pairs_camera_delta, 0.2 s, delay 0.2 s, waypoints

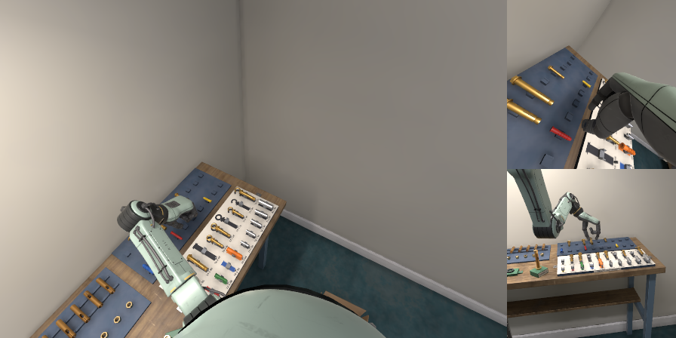R -262 195 911, 7 66 75, 52 -66 54, 13, tips 19 34 149, 20 79 150, 8 52 90, -13 49 79. Base. Camera 910, 0 -65 -76

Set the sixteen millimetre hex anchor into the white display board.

position x=-53 y=-21 z=+19 rotation rx=+5.0 ry=-5.3 rz=+4.6 thumb thumb_x=+0 thumb_y=+0 thumb_z=+0 index index_x=+0 index_y=+0 index_z=+0 middle middle_x=+0 middle_y=+0 middle_z=+0 ring ring_x=+0 ring_y=+0 ring_z=+0
